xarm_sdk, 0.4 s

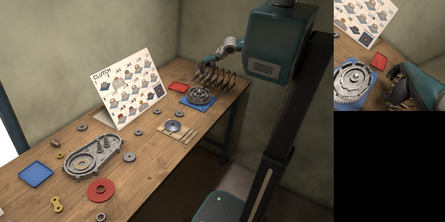R 425 -332 138, -1 0 -100, 100 1 -1, 39, tips 15 20 124, 24 74 125, 6 73 125, -10 40 66, -21 39 59. Base. Camera -135 881 861, 45 -65 -61, -81 -58 2
arm.set_servo_cartesian([424.8, -332.1, 138.0, -179.6, 0.2, 90.5])
arm.set_gripper_position(342)
arm.move_thumb(14.7, 19.9, 124.4)
arm.move_index(23.7, 73.8, 125.1)
arm.move_middle(6.1, 73.4, 125.3)
arm.move_ring(-9.6, 40.0, 65.8)
arm.move_little(-21.5, 39.5, 59.4)
base.move(0.0, 0.0, 0.0)

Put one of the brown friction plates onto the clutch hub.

arm.set_servo_cartesian([410.8, -347.6, 140.0, -179.8, 3.2, 90.5])
arm.set_gripper_position(233)
arm.move_thumb(14.7, 28.9, 124.4)
arm.move_index(23.7, 65.8, 125.1)
arm.move_middle(6.1, 65.4, 125.2)
arm.move_ring(-9.6, 39.9, 65.8)
arm.move_little(-21.3, 39.3, 58.9)
